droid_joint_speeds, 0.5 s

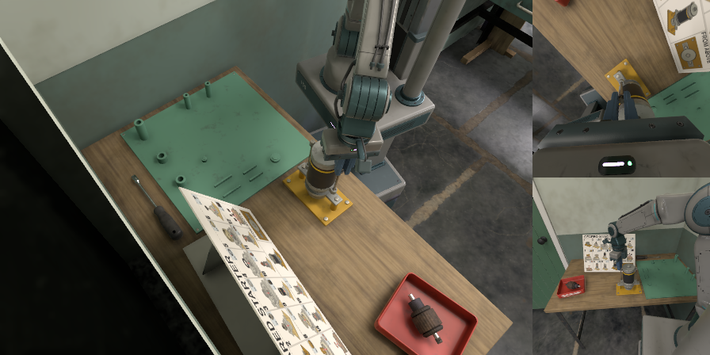R joints -53 15 0 101 0 64 162, 339 371 183, 0 0 -100, 95 -33 0, 9. Torso joints 424. Camera 701 711 910, -24 -46 -86, -90 44 1

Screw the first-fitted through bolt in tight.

[0.16, -0.01, 0.21, 0.01, -0.05, 0.00, -1.33, 0.78, 0.000]
